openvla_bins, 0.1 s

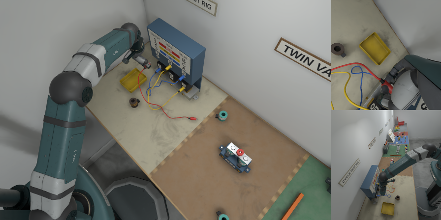R -83 -204 968, 56 55 61, -50 -37 79, 1, tips 17 35 106, 19 57 107, 6 45 62. Camera 1803, -8 -44 -89

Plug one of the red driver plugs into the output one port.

133 120 138 125 127 126 0 128 128 128 128 128 128 128 128 128
